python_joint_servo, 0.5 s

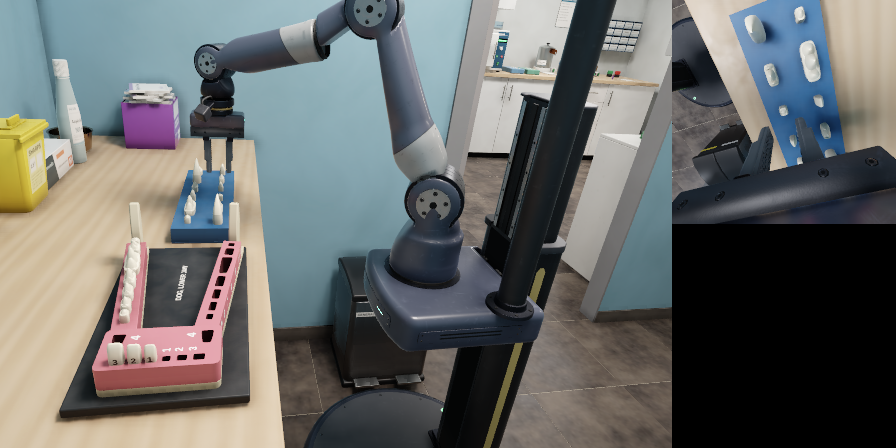R joints 27 31 75 0 74 65, 488 -215 114, 0 -1 -100, 100 -3 0, 31. Torso joints 500. Base. Camera 457 803 453, -22 -88 -42, -98 20 8
arm.servo_j([0.465, 0.542, 1.307, -0.003, 1.287, 1.134])
arm.gripper.move(0.031)
torso.move(0.500)
base.move(0.000, 0.000, 0.000)

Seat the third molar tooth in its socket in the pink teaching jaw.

arm.servo_j([0.462, 0.576, 1.359, -0.003, 1.201, 1.127])
